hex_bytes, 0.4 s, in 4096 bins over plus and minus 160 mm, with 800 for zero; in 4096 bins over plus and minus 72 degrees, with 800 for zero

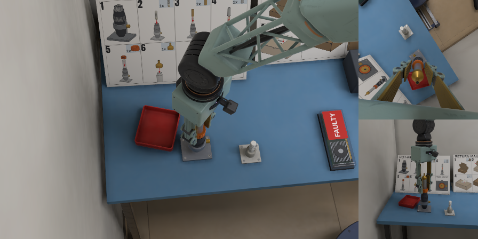R 57 1212 528, 0 100 0, -61 0 -79, 50. Camera 1362, 1 91 42, 100 -1 0

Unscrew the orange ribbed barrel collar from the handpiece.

801800800800802BDFB7D
